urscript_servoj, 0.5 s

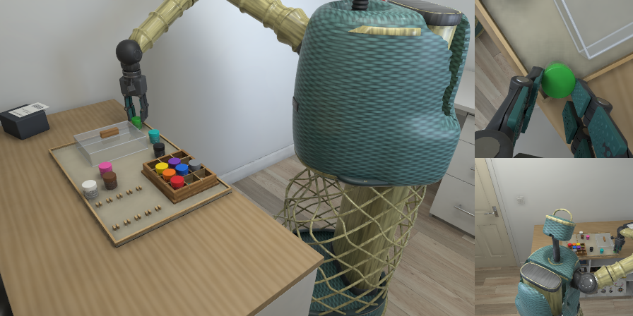R joints 122 43 44 107 107 63 -27, 729 -246 59, 1 0 -100, 97 -22 1, 35. Torso joints 558. Base. Camera 494 992 623, -10 -84 -53, -99 11 2
servoj([2.1312, 0.7450, 0.7745, 1.8594, 1.8742, 1.1023, -0.4663])
rq_move(175)
set_torso([0.558])
set_base([0.000, 0.000, 0.0000])

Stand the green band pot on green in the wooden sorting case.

servoj([2.1813, 0.7131, 0.8095, 1.8873, 1.9221, 1.1428, -0.4224])
rq_move(195)
set_base([0.000, 0.000, -0.0002])
